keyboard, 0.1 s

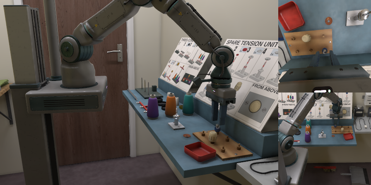R 277 301 774, 0 100 0, -25 0 97, 34. Base. Camera 365, 0 25 97, 100 1 0

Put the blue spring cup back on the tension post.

> d1 f4 s1
